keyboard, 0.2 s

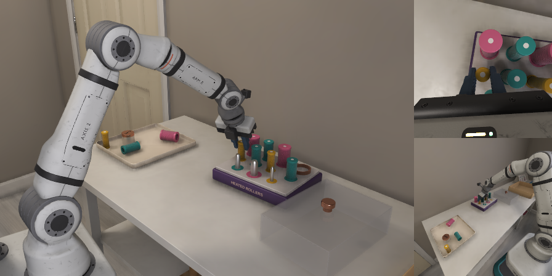R 102 576 1264, 23 88 42, 88 0 -48, 24. Camera 676, 0 40 92, 100 1 0

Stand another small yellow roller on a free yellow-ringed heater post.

> z15
